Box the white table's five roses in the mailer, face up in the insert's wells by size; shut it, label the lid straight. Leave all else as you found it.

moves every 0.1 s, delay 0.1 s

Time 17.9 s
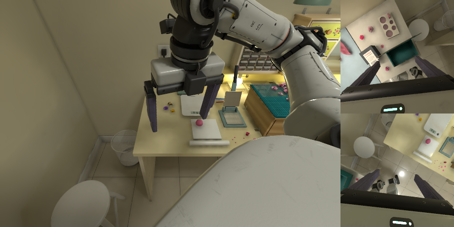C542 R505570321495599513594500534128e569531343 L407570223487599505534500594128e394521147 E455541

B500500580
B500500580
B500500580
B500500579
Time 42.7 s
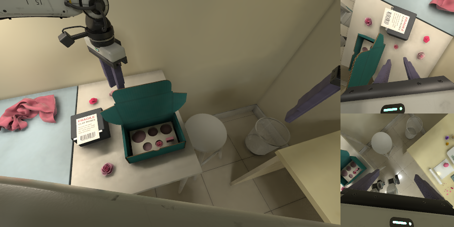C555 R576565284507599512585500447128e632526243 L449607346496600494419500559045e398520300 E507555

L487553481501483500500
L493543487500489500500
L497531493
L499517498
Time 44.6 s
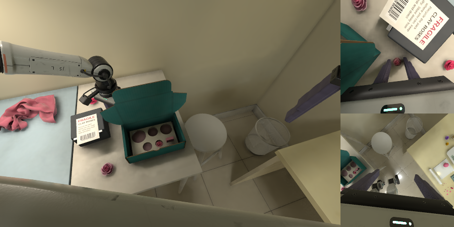C555 R576565284507599512585500447128e633526243 L444641339497600493409500541045e399533301 E507555

hold
hold
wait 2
L500486500500500500497
L501469501
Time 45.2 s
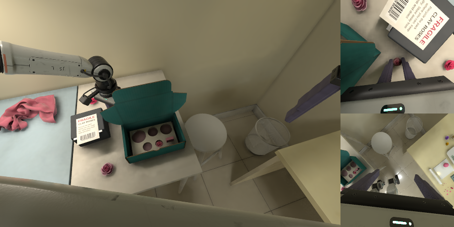C555 R576565284507599512585500447128e633526243 L444641338497600493409500541031e398532301 E507555

L505455507501501500500
L510447511
L514443514499502500500e509473502
L515442514499503500500e512474503
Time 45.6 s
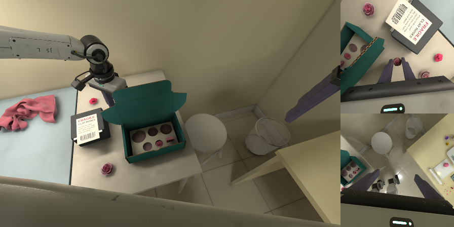C555 R576565284507599512585500447128e633526243 L446623341497600495409500542031e397525299 E507555

L516441511
L514441504500502501500
L511441492500503501500
L508444479499503500500
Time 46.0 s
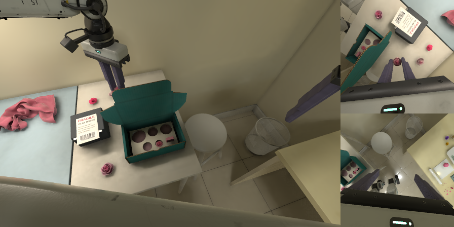C555 R576565284507599512585500447128e632526243 L453594345497600494411500545030e401511299 E507555

L506453465499503500500
L506464456e486480482
L511481452499502500500e490485486
L518499453499502500500e496492493
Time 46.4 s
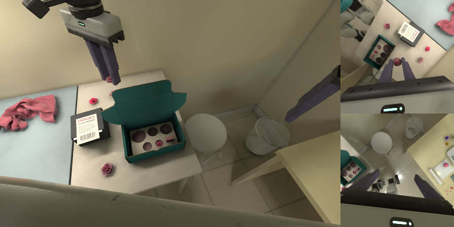C555 R576565285507599512585500447128e633526243 L457575329497600495413499549030e395503292 E507555

L525519459499502500500e506499504
L530535466499503500500e516505514
L529547474499503500500e521510519
L525554481499502499500e523514520
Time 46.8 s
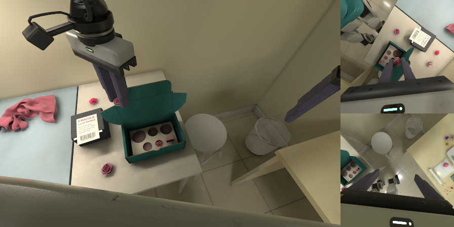C555 R576565285507599512585500447128e633526244 L466582314496600495415499552030e399503294 E507555

L520558487499502499500e522521521
L515560492500502499500e521527520
L511560495500502499500e519529517
L507557497
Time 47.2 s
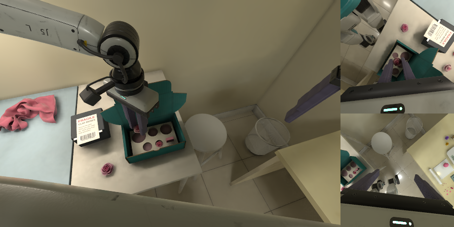C555 R576565284507599512585500447128e633526243 L476610307495600494417500555030e412515305 E507555

L503546499
L501532500
L500517500
L500505500
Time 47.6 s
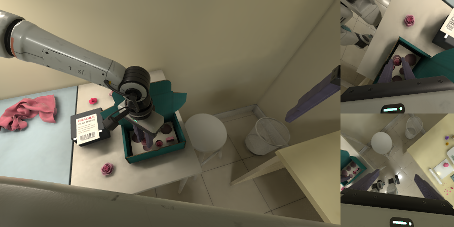C555 R576565284507599512585500447128e633526243 L477628306496600493417500556030e415523308 E507555

hold
hold
hold
L501508500
L501516500
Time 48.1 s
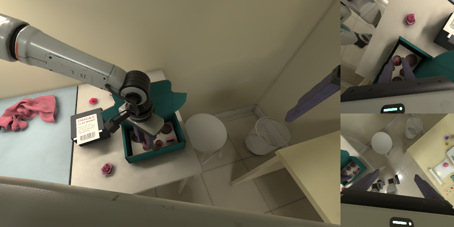C555 R576565284507599512585500447128e632526243 L477628307496600494417500556030e415523308 E507555

L501517500
L500512500500501500507
L500506500
L500502500501500500500
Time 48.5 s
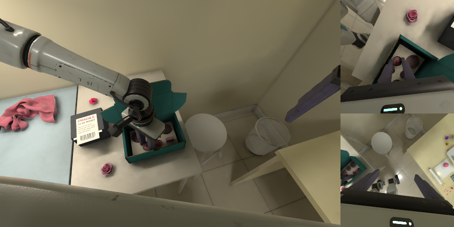C555 R576565284507599512585500447128e632526243 L477635306496600494417500556030e417527309 E507555

hold
hold
hold
L500488500
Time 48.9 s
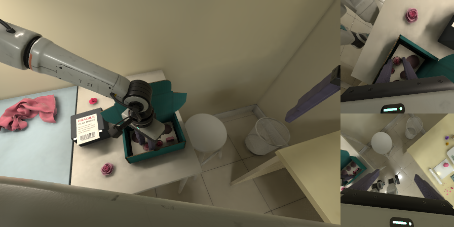C555 R576565285507599512585500447128e633526243 L477635307496600495417500556037e417527309 E507555

L498475499e493482496
L487470496500504500500
L474472492499510501500
L460475489498519501500
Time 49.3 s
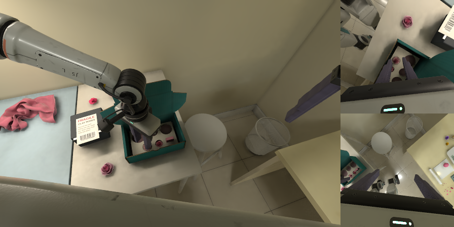C555 R576565284507599512585500447128e632526243 L473625305496600495420500560037e412521307 E507555

L450479489498526501514
L445483493499530501500e447500465
L443487499499531502500e446512460
L444493512499530503500e456516462
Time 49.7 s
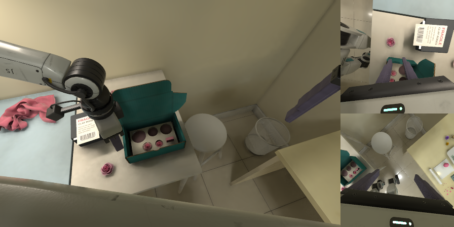C555 R576565285507599512585500447128e633526243 L449615302493600496455500589051e386519290 E507555

L448498525499530503500e467517467
L456502538499531503500e480514479
L463504546500531503500e493508492
L469505551500530503500e501502502
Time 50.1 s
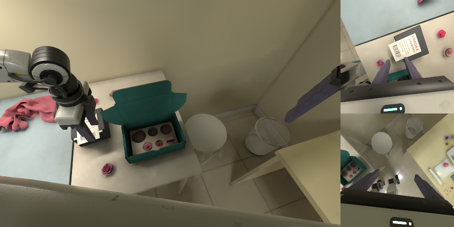C555 R576566285507599512585500447128e633526243 L431616314489599499494500600051e376525280 E507555

L472505554501530503500e506500508
L474504556501531502500e508498510
L476504556501531502500
L477506556502531502500
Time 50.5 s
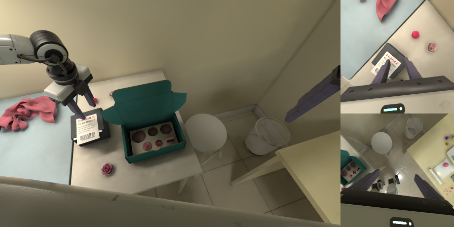C555 R576565284507599512585500447128e632526244 L417617340487599505544501590051e379525284 E507555

L478509555502530502500
L480515551502529501500
L483521544503526501500
L489525529502516501500
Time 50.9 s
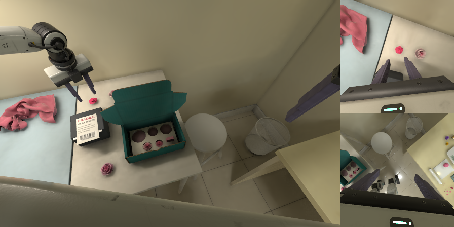C555 R576565284507599512585500447128e632526243 L408623362490599512578500563051e385529290 E507555

L495524515
L499514507
hold
L500500500501500500500
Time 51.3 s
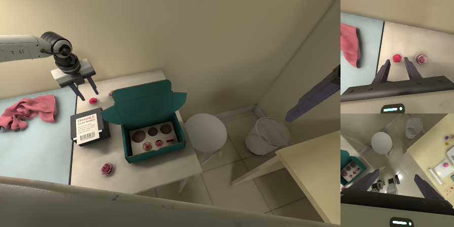C555 R576565284507599512585500447128e632526243 L407630366490599513581500559051e388532293 E507555

hold
L499502501
L498509502
L497516502
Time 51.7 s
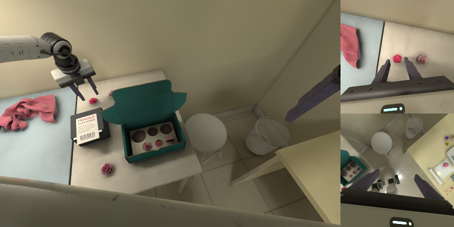C555 R576565284507599512585500447128e632526244 L406632366490599514581500559051e388533293 E507555

L497519502
L499519500
L501515500
L500510500
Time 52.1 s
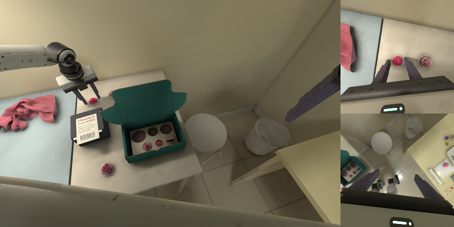C555 R576565284507599512585500447128e632526244 L406639366490599514581500559051e389537295 E507555

hold
L500501500
hold
L500500500500500500485
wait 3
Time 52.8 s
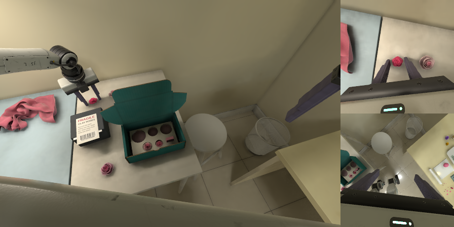C555 R576565284507599512585500447128e632526244 L406641366490599514581500559051e390538295 E507555

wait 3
L500500500500500500497
hold
hold
L500486500e498489499
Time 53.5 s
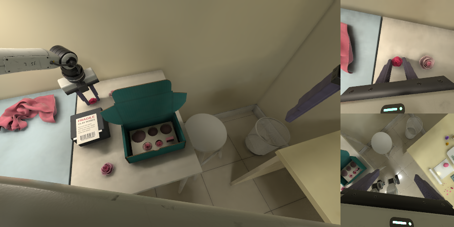C555 R576565284507599512585500447128e632526244 L406640366490599514581500559038e390538295 E507555

L501472497
L505464486500501500500
L509464472
L513467460500502500500
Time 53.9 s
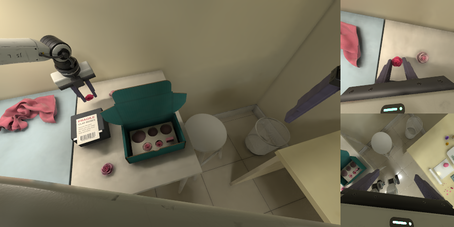C555 R576566284507599512585500447128e633526243 L407629362490598514581500558038e386532292 E507555

L516472451500503500500
L518477447499503500500
L520481446499503500500
L521485445499503500500
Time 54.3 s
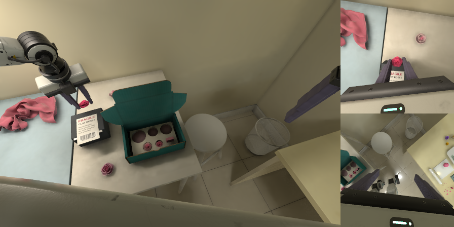C555 R576566284507599512585500447128e633526243 L416616338491598516584499554038e373527275 E507555

L523489444499502500500
L529494447499502500500e496499491
L535498453499503500500e502495504
L543504466498503500500e515494526
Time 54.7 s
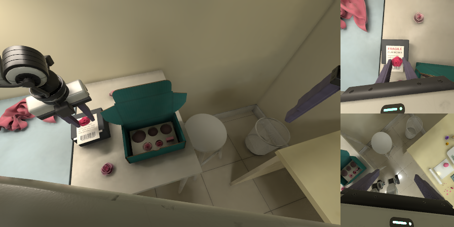C555 R576565284507599512585500447128e633526244 L428612316491598516586499551038e370526270 E507555

L551509480498503500500e530492546
L557511495499503500500e543491556
L559511506499503499500e552495554
L559512513499503499500
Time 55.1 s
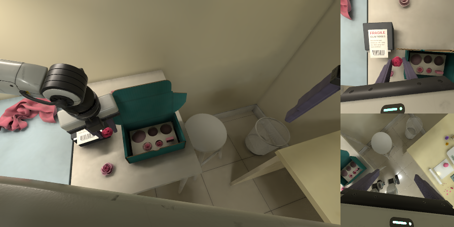C555 R576565285507599512585500447128e632526244 L452617312491598515588501547038e388523293 E507555

L558514517500503499500
L554516519
L549517520500502499500
L536518516
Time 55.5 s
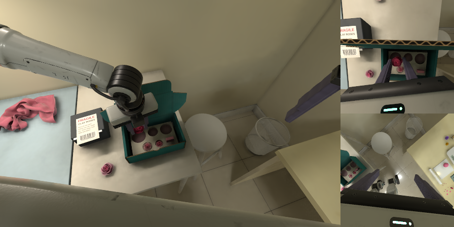C555 R576565284507599512585500447128e632526244 L476623320491598515590501544038e412528308 E507555

L523517510
L510511505
L503504502
hold
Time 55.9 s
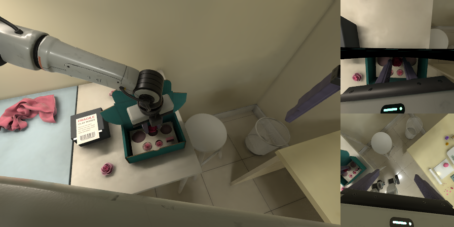C555 R576565284507599512585500447128e632526244 L482628322492599515590501543038e419531310 E507555

hold
L499508501
L500516502
L500516501
L500512500500500500506
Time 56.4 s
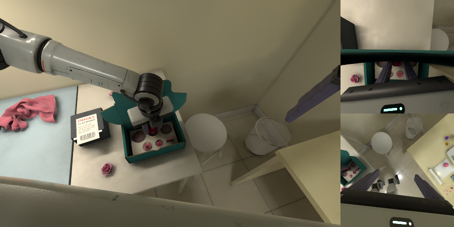C555 R576565284507599512585500447128e633526244 L482632323492599515590500543038e419533310 E507555

L500506500e504499501
Le502497501
L500501500
hold
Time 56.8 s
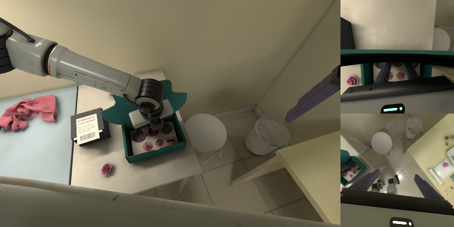C555 R576565284507599512585500447128e632526244 L482634323492598516590500543044e420533310 E507555

hold
hold
L499486500
L497471498
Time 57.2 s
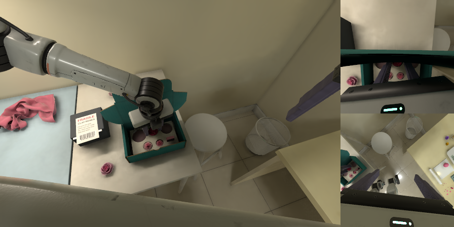C555 R576564285507599512585500447128e632526244 L482633323492599515590500543044e420533310 E507555

L486461493501499500500
L472458487501497500500
L463456485501496501500
L457457484500495501500
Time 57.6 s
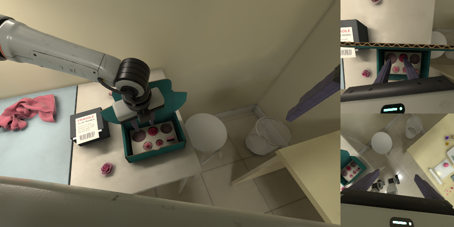C555 R576564284507599512585500447128e632526244 L471613318492598517589499546044e406522304 E507555

L454459485500495501500
L452461487501495502521e454483463
L451464493501495502500e457488459
L452468501500495502500
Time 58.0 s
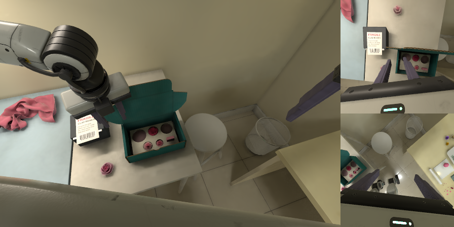C555 R576564285507599512585500447128e632526244 L451596313490598518585499553055e385515288 E507555

L458479516500495502500
L466490531500495502500
L476502546500495502500
L484512556501495502500
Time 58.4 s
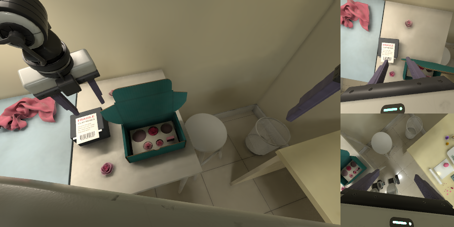C555 R576564285507599512585500447128e632526244 L436591325487598518581500559065e378517280 E507555

L489517560502495502500e517501522
L492519560502495501500e522500525
L494521560502495501500
L495525559503495501500
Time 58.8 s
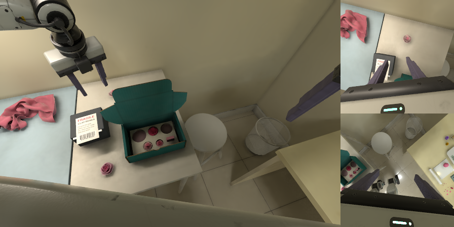C555 R576564285507599512585500447128e632526244 L432599351484597517576501565065e387518291 E507555

L496530557503496501500
L496536552503496501500
L497543541503495501500
L498548530502496501500
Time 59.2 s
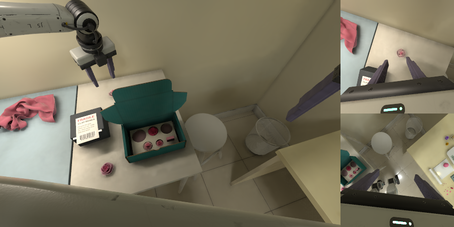C555 R576564284507599512585500447128e632526244 L430615373482597518571501570065e401527302 E507555

L499542518502498501500
L500532508
L501517503
L500506501
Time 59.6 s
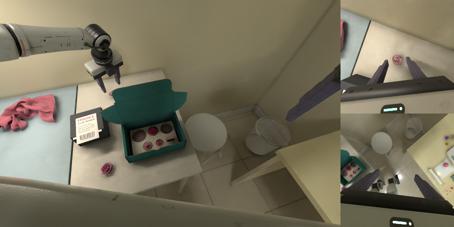C555 R576564284507599512585500447128e632526244 L430628378480596519570500572065e407535305 E507555

L500501500
hold
L500502500
L499513501
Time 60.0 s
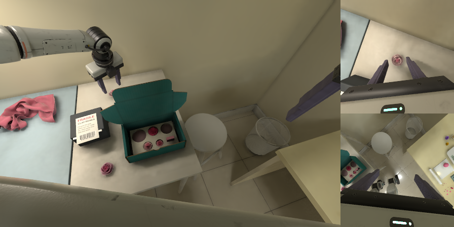C555 R576564284507599512585500447128e632526244 L429629378480596519570500572065e407535305 E507555

L498524501
L499525501
L500518501
L500509500
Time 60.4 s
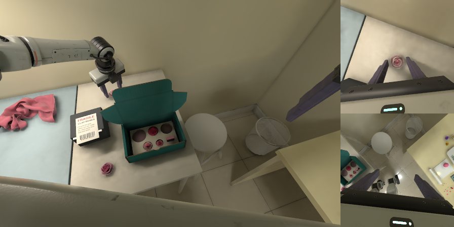C555 R576564284507599512585500447128e632526244 L429638378480596519570500572065e409541306 E507555

hold
hold
L500500500500500500485
hold
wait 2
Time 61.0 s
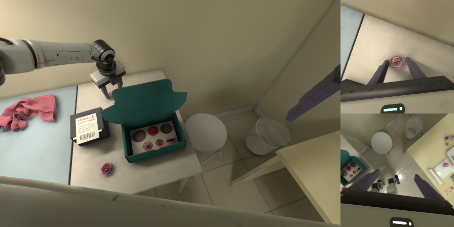C555 R576564284507599512585500447128e632526244 L429639378480596519570500572065e409541306 E507555

hold
L500500499500500500497
hold
hold
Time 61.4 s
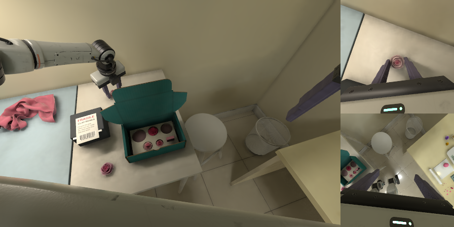C555 R576564284507599512585500447128e632526244 L429639378480596519570500572051e409541306 E507555

hold
L500486500e497487499
L499471497e491480498
L496462484500499500500e477475491
L492462468e466473482
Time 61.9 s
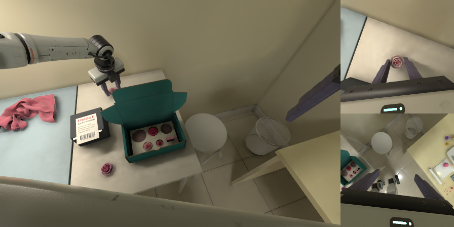C555 R576565284507599512585500447128e632526244 L429631376480596519570500572051e404534304 E507555

L489464456500498500500e461472475
L489469447499497500500e461479471
L490474443499496500500
L491478441499496500500
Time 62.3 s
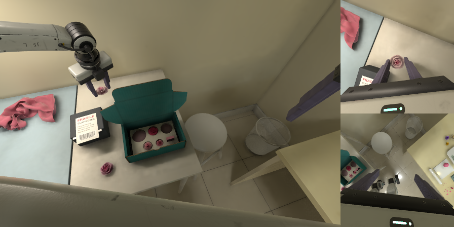C555 R576564285507599512585500447128e632526244 L425617359480596520568499574051e391525295 E507555

L493483439
L497487438499497500500
L503492437499496500500
L509495438498497501500e487501482
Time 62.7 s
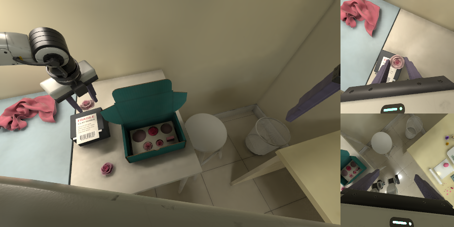C555 R576565284507599512585500447128e632526244 L423609330479596519564498577051e374525277 E507555

L518501443498497501500e499498498
L528506452499497500500e511496515
L540509470499497500500
L549512488498497500500
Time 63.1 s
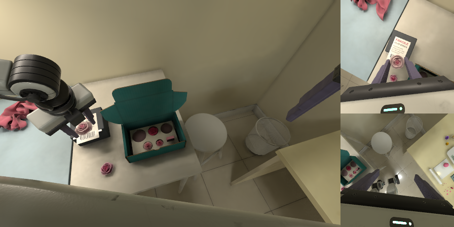C555 R576564284507599512585500447128e632526244 L430608309478596518561499579051e375523278 E507555

L556515505498497500500
L557517516499497500500
L553521522
L547525524500499499500
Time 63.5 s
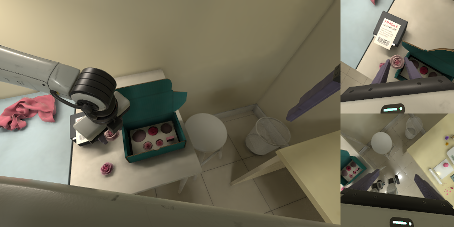C555 R576564284507599512585500447128e632526244 L453614309476596516557501582051e398523300 E507555

L533527518e533514516
L518525511
L507515505
hold
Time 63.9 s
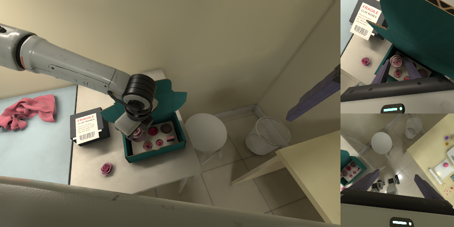C555 R576564284507599512585500447128e632526244 L468627317476596515556501583051e416531309 E507555

L500500500500500499500
L500500500500500499500
L500501501
L500508501
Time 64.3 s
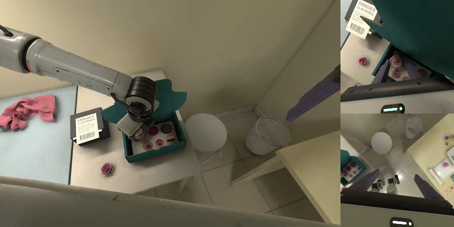C555 R576564284507599512585500447128e632526244 L468627317477596515556500583051e415531309 E507555

L501515500
L501516500
L500512500500500500506
L500506500
